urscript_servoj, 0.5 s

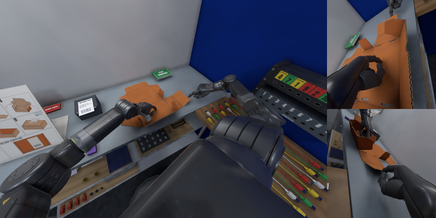R joints -21 61 33 62 123 -79 -92, 307 -604 866, 29 24 -93, 70 61 38, 0, tips 32 78 95, 27 106 123, 5 40 64, -10 37 59, -22 38 54. L joints 66 -9 -87 69 58 -46 10, 409 -260 855, 1 -8 -100, -33 94 -8, 0, tips 33 -78 95, 29 -109 121, 6 -40 64, -10 -38 59, -22 -38 55. Torso joints 317. Base. Head -42 49. Camera 57 -57 1404, 47 -44 -77, -67 -74 1
servoj([-0.3707, 1.0632, 0.5721, 1.0745, 2.1405, -1.3872, -1.5998]) # right
rq_move(255) # right
set_thumb([0.032, 0.078, 0.095]) # right
set_index([0.027, 0.106, 0.123]) # right
set_middle([0.005, 0.040, 0.064]) # right
set_ring([-0.010, 0.037, 0.059]) # right
set_little([-0.022, 0.038, 0.054]) # right
servoj([1.1542, -0.1537, -1.5147, 1.2101, 1.0178, -0.8075, 0.1783]) # left
rq_move(255) # left
set_thumb([0.033, -0.078, 0.095]) # left
set_index([0.029, -0.109, 0.121]) # left
set_middle([0.006, -0.040, 0.064]) # left
set_ring([-0.010, -0.038, 0.059]) # left
set_little([-0.022, -0.038, 0.055]) # left
set_torso([0.317])
set_base([0.000, 0.000, 0.0000])
set_head([-0.7343, 0.8562])

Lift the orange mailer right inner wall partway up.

servoj([-0.3848, 0.9419, 0.6413, 1.1979, 2.2656, -1.3895, -1.5993]) # right
set_thumb([0.032, 0.077, 0.096]) # right
set_index([0.034, 0.117, 0.118]) # right
set_ring([-0.010, 0.038, 0.059]) # right
servoj([1.1565, -0.1850, -1.5401, 1.1568, 1.0392, -0.8543, 0.1557]) # left
set_thumb([0.033, -0.078, 0.094]) # left
set_index([0.027, -0.086, 0.126]) # left
set_ring([-0.009, -0.037, 0.059]) # left
set_base([0.000, 0.000, -0.0001])
